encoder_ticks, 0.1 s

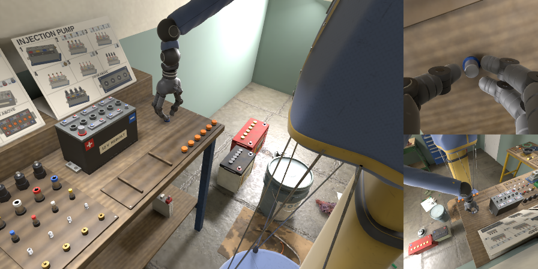R joints 76 42 -109 101 -62 -15 85, 688 -225 861, 1 4 -100, 48 87 4, 23, tips 0 -23 177, 15 22 178, -15 22 178. Torso joints 916. Base. Camera 167 704 1565, 28 -74 -61, -91 -41 9
2918,2528,811,3198,1347,1882,3020,23,0,-23,177,15,22,178,-15,22,178,916,0,0,2048

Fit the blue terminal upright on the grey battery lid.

2910,2522,810,3188,1351,1877,3019,23,0,-23,177,15,22,179,-15,23,178,916,0,0,2048
